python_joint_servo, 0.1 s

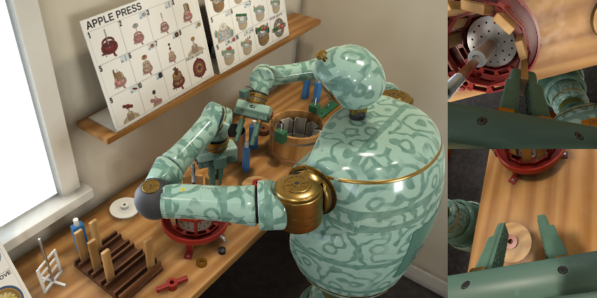R joints 90 46 -87 103 -82 75 -77, 442 -86 184, -17 64 -75, 96 27 1, 41. L joints 89 36 -77 121 -135 126 10, 385 126 182, 0 1 -100, -50 -86 -1, 9. Torso joints 349. Base. Camera -287 916 1057, 51 -63 -59, -77 -63 1
right.servo_j([1.577, 0.799, -1.520, 1.801, -1.436, 1.304, -1.350])
right.gripper.move(0.041)
left.servo_j([1.549, 0.632, -1.347, 2.115, -2.362, 2.193, 0.167])
left.gripper.move(0.009)
torso.move(0.349)
base.move(0.000, 0.000, 0.000)

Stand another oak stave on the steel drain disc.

right.servo_j([1.579, 0.799, -1.520, 1.803, -1.436, 1.305, -1.348])
left.servo_j([1.494, 0.633, -1.356, 2.122, -2.413, 2.174, 0.175])
left.gripper.move(0.000)
